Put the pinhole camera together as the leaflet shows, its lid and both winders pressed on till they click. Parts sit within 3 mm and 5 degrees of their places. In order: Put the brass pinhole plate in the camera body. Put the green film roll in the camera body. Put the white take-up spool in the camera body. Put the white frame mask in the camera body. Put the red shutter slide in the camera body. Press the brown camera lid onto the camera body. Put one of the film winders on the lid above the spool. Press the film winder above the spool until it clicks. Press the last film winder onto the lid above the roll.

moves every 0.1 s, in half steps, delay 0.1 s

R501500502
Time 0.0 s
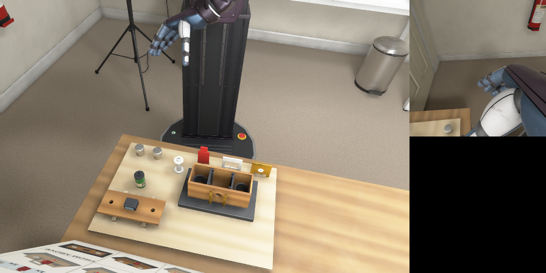C547 R483594397472578445419511557081t513490603i518589604m503590605r489590602l476588586e481517445

hold
Ri501500500r500491501l500498501
Rm501500500r500464495l502480506
Ri502500500m502500500r502446473l505455497
Rr502457456l506448473
Rr502480463l503468461
Rl501490471
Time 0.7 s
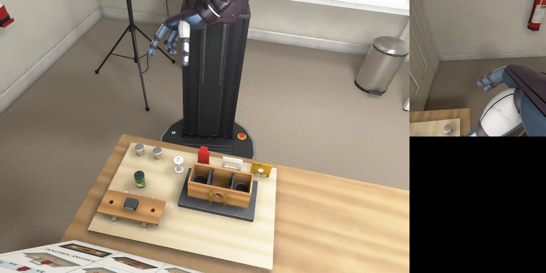C547 R483594397472578445419511557081t513490603i520589604m505590605r491536577l481543583e481517445

Rl500500486
Rt500501500i500499500m500499500r500500496l501500495
Rt500512501i500485501m500488500
R503502501
Rt500514501i500487500m500488500
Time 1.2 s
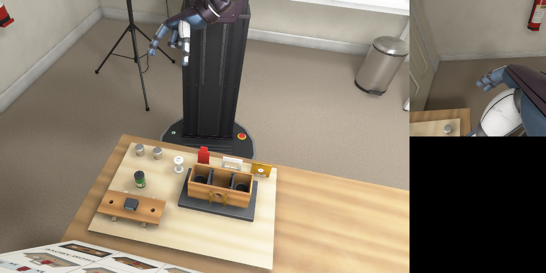C547 R483594397472578445419511557080t513493604i520584605m505586605r491533557l482533551e481517445

Rt500513500i500489500m500488500
Rt500513500i500488500m500488500
Rt500513500i500488500m500488500
Rt500511500i500488500m500488500
Rt500510500i500490500m500488500
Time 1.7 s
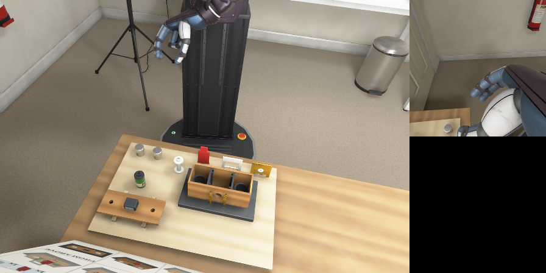C547 R483594397472578445419511557039t513513605i520563605m505566605r491533556l482533550e481517445

Rt500509500i500495500m500492500
Rt500503500i500496500m500494500
Rt500502500i500499500m500499500
R502500503t501511496i499493498m500493497r500501498l500500499
Rt500503499i500498499m500498499r500501499
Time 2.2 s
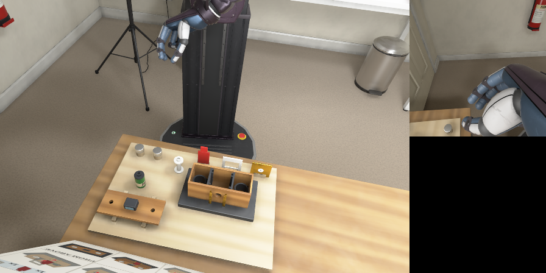C547 R483594397472578445419511557017t513524605i520553606m505554606r491533556l482533550e481517445

Rt501512496i499494498m500494498r500501498l500500499
R503498501t502517493i499492497m500492497r500500497l500500498
Rt502519492i499491497m499491496l501500498 B500500502
Rt499489504i501506502m500505502r500500501l500500501 B498499512
Rt499486505 B496497528
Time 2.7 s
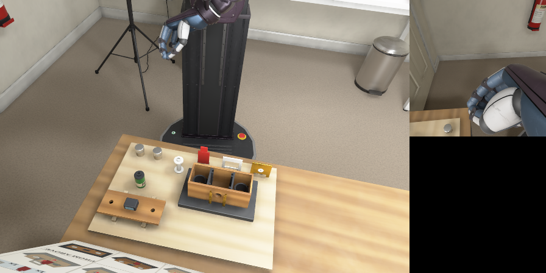C547 R484594397472578444419511557000t514540599i519546603m505545602r492534553l482533548e482517445

B494495546
Rr500500501 B492493559
B491492564
B492493561
B493495550
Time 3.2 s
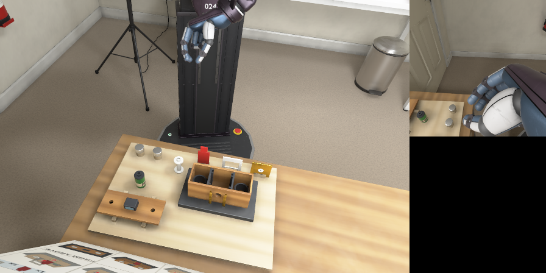C547 R500594397481578441411511543013t513526604i520552605m505552605r492534555l482533550e490517444

B495496534
B498498515
hold
hold
hold
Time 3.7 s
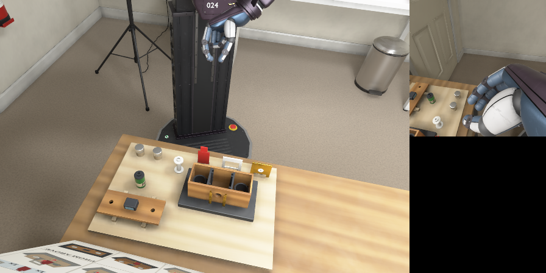C547 R510594398487578439407511534014t513526604i520552605m505552605r492534555l482533550e495517444

hold
hold
R503502501502498499500
R512510493506488499500
R530522479514470497500
R550538466521450493500e478530457
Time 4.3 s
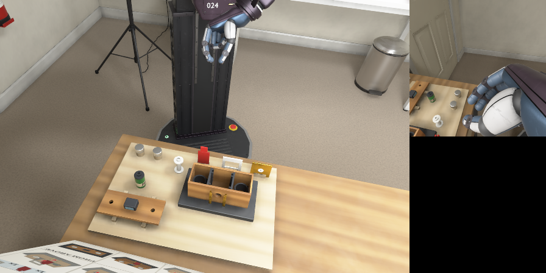C547 R510595398489579440406511531014t513526604i520552605m505552605r492534555l482533550e495517443

R566550454528430489500e464544440
R578558447530416488500e457558430
R585560443527404487500e450570427
R586558441521396488500e443584426
R576552435510394490500e436594430
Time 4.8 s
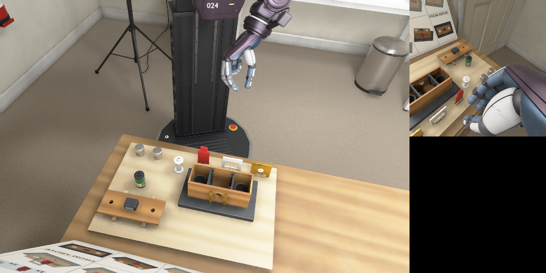C547 R528607387525590464404517476014t513526604i520552605m505552605r492534555l482533550e487529429

R558546431499398494500e432600439
R535542430487406498500e432600451
R514538430479418503500e431600463
R495534434474432507500e440590474
R482530443474446510500e446576484
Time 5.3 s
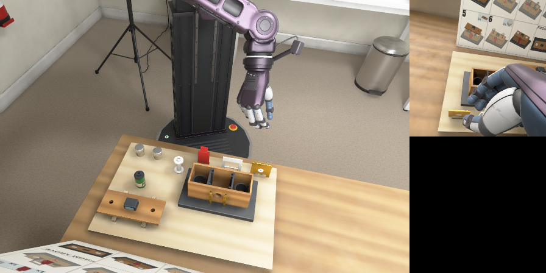C547 R540619371543590494452518414014t513526604i520552605m505552605r492534555l482533550e473552415

R477526455476460511500e458560491
R481518470483474507500e470540496
R489510483491486505500e481524499
hold
hold
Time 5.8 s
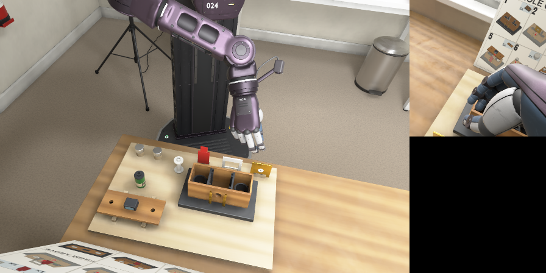C547 R536625361538592493480501402014t513526604i520552605m505552605r492534555l482533550e464565413

hold
R504516507
R508534510497500499500
R512558514
R516572516
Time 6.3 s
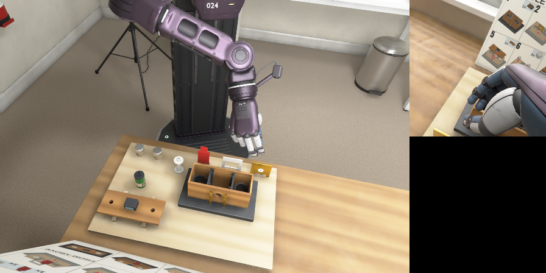C547 R536629361538592492481500402014t513526604i520552605m505552605r492534555l482533550e464568413

R519576517
R521572513500498500500
R518556508
R515542503t500505500i500496500m500496500
R507522501
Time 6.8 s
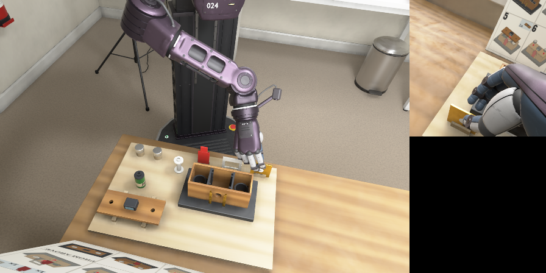C547 R541646364539592493482500402014t513526604i520552605m505552605r492534555l482533550e469579412

Rt500505500i500495500m500496500
R502500503t500504500i500495500m500495500
Rt500504500i500495500
Rt500504500i500495500m500495500
Rt500502499i500499499m500500499
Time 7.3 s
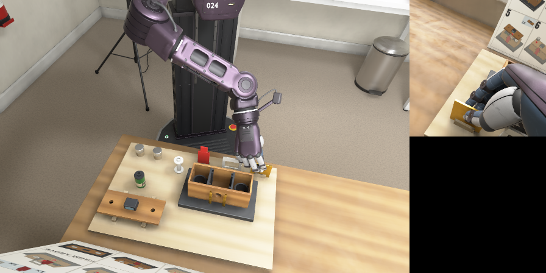C547 R541648364539592493482500402001t513532605i520545606m505545605r492534555l482533550e470581412

Rt500506498i499498499m500499499r500500498l501500499
Rl501500498
Rt500507498i499496499m500497499r500500497
R501490502m500496499l500500498
R498474501r500500498
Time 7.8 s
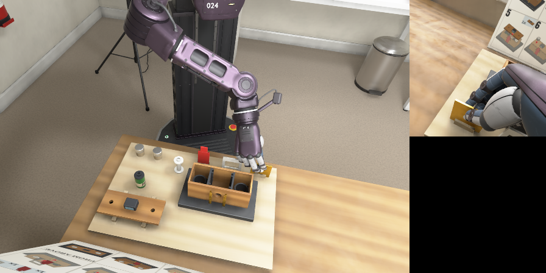C547 R541648364539592493482500402000t513533604i520545606m506545605r492534553l482533548e470581412

R489452492498500501500t501506498r500501498l500501498
R474434482499502503500
R458420470500502504500
R450410464501502506500e467438507
R438414454502502508500e468442509
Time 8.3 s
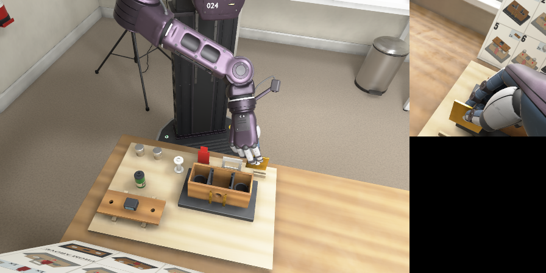C547 R535634360537593492481499402000t513533605i520545606m506545605r492535551l482534546e466573412

R426428445501504511500e467452511
R422460443501504511500
R425490443501504511500
R443514456502502508500
R466524476
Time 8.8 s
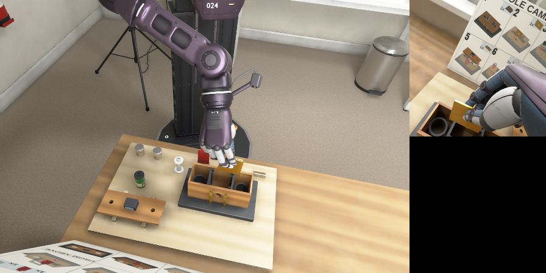C547 R517624346529595493478499402000t513533605i520545606m506545605r492535551l482534546e459565414

R486522492
R497512499
hold
hold
hold
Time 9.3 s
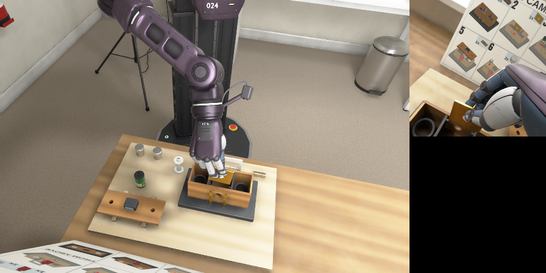C547 R514627344528596493478500402000t513533605i520545606m506545605r492535551l482534546e458567414

hold
hold
R502498503
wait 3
R499498503497502504500
R497498504492504507500
R500500504490506508500
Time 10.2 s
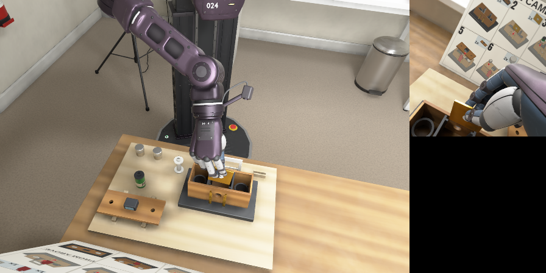C547 R514627344527596492477498403000t513533605i520545606m506545605r492535551l482534546e458567414

R502504503
R501508502
R501510502
R501508502
R500504500t502506498
